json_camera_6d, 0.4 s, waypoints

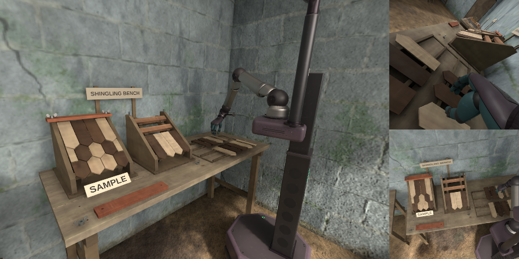R 182 30 1567, -9 95 29, -71 14 -69, 36, tips 15 21 125, 24 72 125, 6 73 125, -10 40 66, -21 39 60. Base. Camera 1264, 4 -97 -25
{"arm": {"position": [0.182, 0.030, 1.567], "rotation": [0.697, 0.266, -0.666, -0.712, 0.138, -0.689], "gripper": 0.036, "thumb": [0.015, 0.021, 0.125], "index": [0.024, 0.072, 0.125], "middle": [0.006, 0.073, 0.125], "ring": [-0.010, 0.040, 0.066], "little": [-0.021, 0.039, 0.060]}, "base": [0.000, 0.000, 0.000]}

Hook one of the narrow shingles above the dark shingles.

{"arm": {"position": [0.238, 0.051, 1.673], "rotation": [0.701, 0.203, -0.683, -0.712, 0.145, -0.687], "gripper": 0.036, "thumb": [0.015, 0.021, 0.125], "index": [0.024, 0.072, 0.125], "middle": [0.006, 0.073, 0.125], "ring": [-0.010, 0.041, 0.066], "little": [-0.021, 0.038, 0.059]}, "base": [0.000, 0.000, 0.000]}
